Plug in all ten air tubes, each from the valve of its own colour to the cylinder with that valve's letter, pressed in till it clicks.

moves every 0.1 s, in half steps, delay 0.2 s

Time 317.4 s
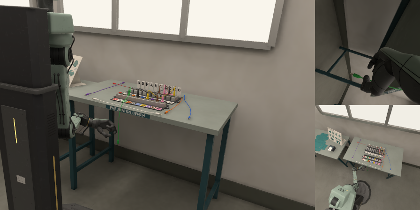C517 R438684644579537451554494584014t522533629i523580631m508552590r487548579e384640562

R520524484503498501500
R519524485503498501500t500501500i500499500
R520514487
R521506488
R519502489
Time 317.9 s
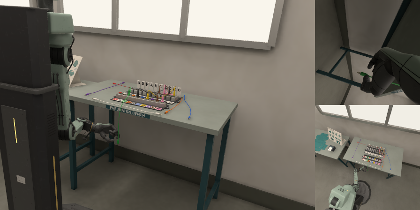C517 R444690640579540453554493584014t522533629i523579631m508552590r487548579e385641558

R518502488
R518502488
R518502488
R512500492
R503500498
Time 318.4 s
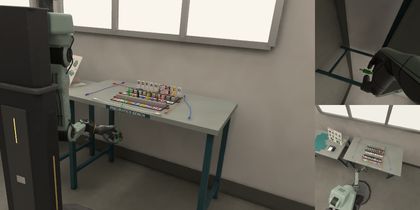C517 R450691636579540453554493584013t522534629i523579631m508552590r487548579e385641555

hold
Rt500501500i500499500
Rt500502499i500497499m500500499
Rt500501500i500498500m501500500
Rt500503500i501495500
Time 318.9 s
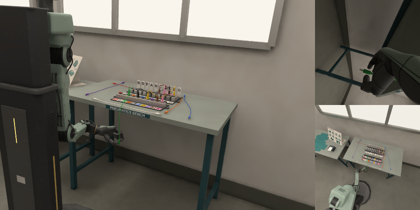C517 R450691636579540453554493584012t522534629i523579631m508552590r487548579e385641554

Rt500504500i501495500m500500501
Ri501495500
Ri500495500
Rt500502500i500495500
Rt500502500i500495500
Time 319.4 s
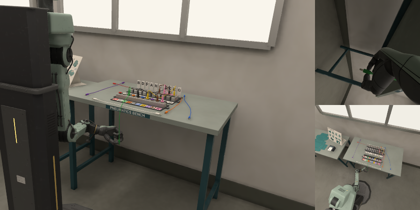C517 R450691636579540453554493584004t522539629i524572631m508552590r487548579e385641554

Rt500503500i501495500
Rt500503498i501496497m500500499
Rt501510494i502490493m500500496r500500497
Rt502516491i503485490r500500496
Rt502518491i503483490m500500496
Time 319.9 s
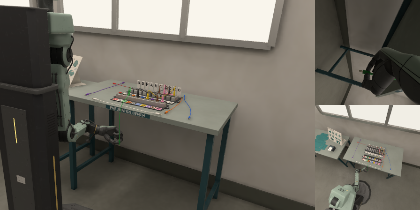C517 R450691636579540453554493584000t522540629i525567631m508552589r487548579e385641554

Rm500500496r500500497
Ri503484491m500500496r500500497
Rm500500496r500500497
Rm500500496r500501497
Rm500500496r500501497
